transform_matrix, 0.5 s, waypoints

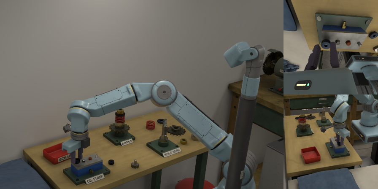R 493 454 88, 1 1 -100, 28 -96 0, 29. Base. Camera -824 1228 1029, 71 -58 -40, -61 -79 6
matrix: 0.960 0.280 0.005 0.493 0.280 -0.960 0.006 0.454 0.007 -0.004 -1.000 0.088; gripper: 0.029
base: 0.000 0.000 0.000

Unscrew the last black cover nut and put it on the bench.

matrix: 0.972 -0.236 0.003 0.486 -0.236 -0.972 0.011 0.449 0.000 -0.012 -1.000 0.088; gripper: 0.037
